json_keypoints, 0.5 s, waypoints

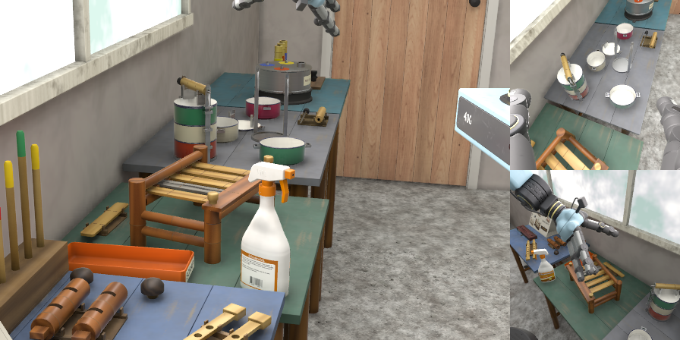R 437 -514 449, 18 -80 -57, -98 -9 -19, 152, tips 0 -93 176, 30 122 160, 0 90 178, -30 122 160. Camera 698 1229 654, -12 -94 -31, -99 11 3
{"arm": {"points": [415.2, -418.1, 517.0, 521.5, -506.4, 465.1, 353.0, -522.5, 433.1], "thumb": [0.0, -92.7, 175.9], "index": [30.3, 121.7, 159.8], "middle": [0.0, 90.1, 178.2], "ring": [-30.3, 121.7, 159.8]}}

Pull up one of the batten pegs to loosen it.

{"arm": {"points": [411.0, -420.5, 488.8, 511.3, -480.9, 410.6, 370.4, -523.0, 401.2], "thumb": [0.0, -75.6, 175.4], "index": [30.3, 125.0, 156.8], "middle": [0.0, 72.7, 177.6], "ring": [-30.3, 125.0, 156.8]}}
